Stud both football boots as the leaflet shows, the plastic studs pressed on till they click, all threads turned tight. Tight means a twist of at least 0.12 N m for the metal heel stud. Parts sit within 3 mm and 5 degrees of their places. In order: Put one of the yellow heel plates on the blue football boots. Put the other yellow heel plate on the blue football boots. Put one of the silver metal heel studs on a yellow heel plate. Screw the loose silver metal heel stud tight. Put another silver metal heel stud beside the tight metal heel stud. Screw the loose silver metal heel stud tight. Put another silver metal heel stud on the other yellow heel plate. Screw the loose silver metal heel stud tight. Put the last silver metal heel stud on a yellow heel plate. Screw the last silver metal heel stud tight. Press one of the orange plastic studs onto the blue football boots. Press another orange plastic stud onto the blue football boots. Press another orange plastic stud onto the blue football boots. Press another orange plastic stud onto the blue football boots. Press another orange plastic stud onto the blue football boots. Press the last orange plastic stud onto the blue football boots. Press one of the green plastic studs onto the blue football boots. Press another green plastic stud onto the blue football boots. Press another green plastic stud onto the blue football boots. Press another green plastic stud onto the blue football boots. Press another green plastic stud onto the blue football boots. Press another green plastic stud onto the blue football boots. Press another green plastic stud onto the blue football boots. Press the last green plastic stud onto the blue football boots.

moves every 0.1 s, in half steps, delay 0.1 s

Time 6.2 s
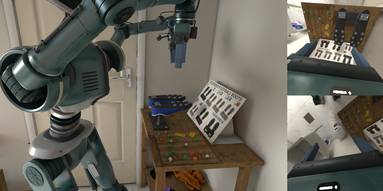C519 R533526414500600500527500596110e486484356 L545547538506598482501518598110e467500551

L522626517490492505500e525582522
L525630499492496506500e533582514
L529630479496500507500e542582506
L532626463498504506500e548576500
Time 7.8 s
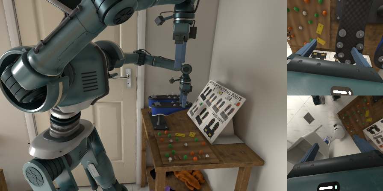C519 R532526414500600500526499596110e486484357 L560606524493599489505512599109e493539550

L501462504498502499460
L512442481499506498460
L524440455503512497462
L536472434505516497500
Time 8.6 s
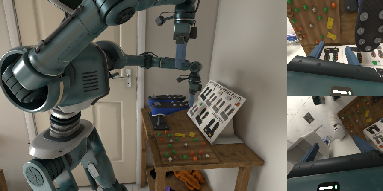C519 R533526415500600500526500596110e486484357 L571602507496600493524507597066e503542543

L516590475506520495500
L508574488504518493500
L501558496504514495500
L502530501
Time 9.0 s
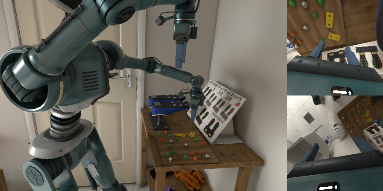C519 R533526415500600500526500596110e487484357 L574620502499600498538502593066e509548537

L502508501501502498500
hold
hold
L499516496
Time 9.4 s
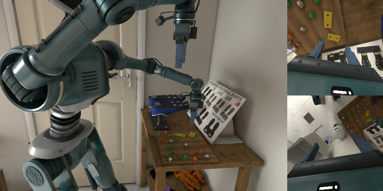C519 R533526415500600500526500596110e487484357 L574622502500600498539501592066e509549536

L498536493
L498556493500502500500
L499566496
L501556496500502500500
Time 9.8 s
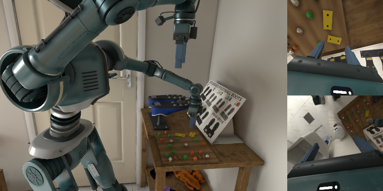C519 R533526415500600500526500596110e487484357 L574631500500600498540501592066e510552535

L501540498500502500500
L501536498
L500538500
L500528500
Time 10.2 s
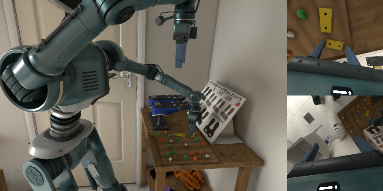C519 R533526415500600500526500596110e487484357 L574641500499600498541502591066e511557531

L500514500
hold
L500504500
hold
L500504500500500500460
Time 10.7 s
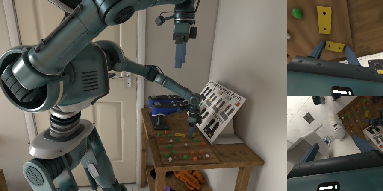C519 R533526415500600500526500596110e487484357 L574644500500600499541501591066e511559530

L500504500500500500460
L499504496498500501460
L499502498498500501490
L499504498498500499490
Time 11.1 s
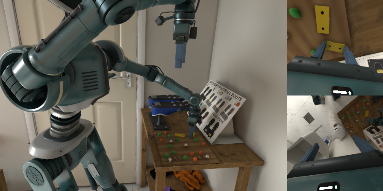C519 R533526415500600500526500596110e487484357 L574644500500600499541501591055e511559530

L499504498498500499490
hold
hold
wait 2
L498484499
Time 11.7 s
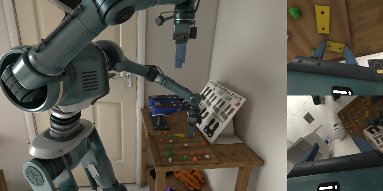C519 R533526415500600500526500596110e487484357 L574644500501600499541501591055e511559530

L498460499
L499432504500498500500e496464522
L496414505500496500500
L490404512499492502500
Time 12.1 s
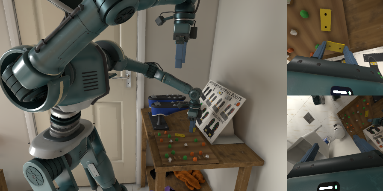C519 R533526415500600500526500596110e487484357 L574633501501600499540501592055e510555533

L484402518499490502500
L479404529499488502500
L472410538499484502500
L463418547502484501500
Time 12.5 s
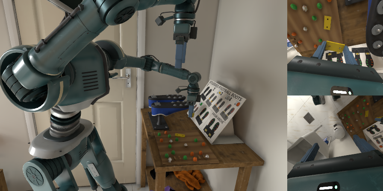C519 R533526415500600500526500596110e487484357 L570612506500600498532502595055e505546541

L454430555502484501500
L448442564499484502500
L442454570499484502500
L440466576499484502500
